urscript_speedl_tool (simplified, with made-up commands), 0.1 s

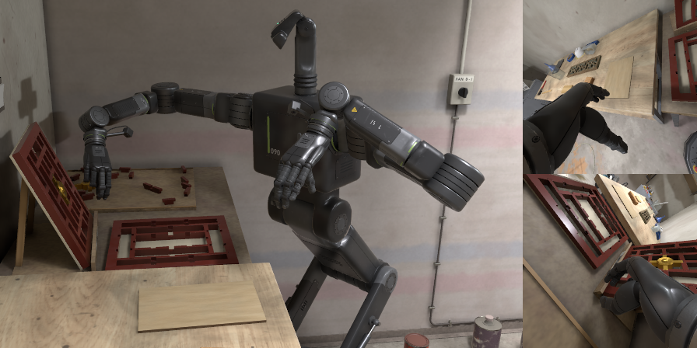R -457 561 1572, -13 99 -9, 45 -2 -89, 28, tips 15 25 125, 24 68 125, 7 68 125, -10 40 66, -21 39 59. L 81 416 1182, 0 100 0, 70 0 72, 96, tips 15 12 123, 21 -106 124, 4 -106 125, -13 -107 122, -28 -104 102. Base. Camera 1497, 1 30 95, 100 -2 0

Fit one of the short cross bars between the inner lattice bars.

right: speedl(in_tool([-0.072, -0.279, 0.031, -0.09, -0.18, -0.28]), a=5)
right: rq_move(180)
right: set_thumb([0.000, 0.000, 0.000])
right: set_index([0.000, 0.000, 0.000])
right: set_middle([0.000, 0.000, 0.000])
right: set_ring([0.000, 0.000, 0.000])
right: set_little([0.000, 0.000, 0.000])
left: speedl(in_tool([0.000, 0.000, 0.000, 0.00, 0.00, 0.00]), a=5)
left: rq_move(0)
left: set_thumb([0.000, 0.000, 0.000])
left: set_index([0.000, 0.000, 0.000])
left: set_middle([0.000, 0.000, 0.000])
left: set_ring([0.000, 0.000, 0.000])
left: set_little([0.000, 0.000, 0.000])
set_base([0.000, 0.000, 0.00])
